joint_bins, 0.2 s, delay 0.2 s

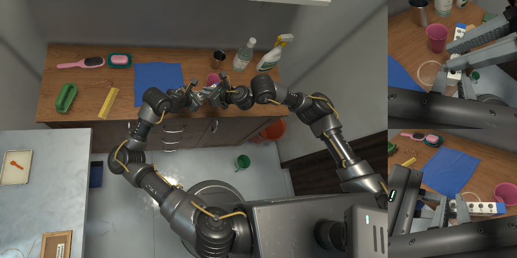R joints 81 -5 -76 80 -58 -37 -70, 606 188 167, 53 52 -67, 70 -71 0, 15. L joints 50 43 -35 103 -70 -10 -110, 597 197 125, 41 -65 -63, -85 -53 0, 20. Torso joints 733. Camera 163 394 952, 32 -17 -93, -9 -98 15

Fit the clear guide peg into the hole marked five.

132 128 131 129 122 129 132 0 128 128 128 128 128 128 128 1 128
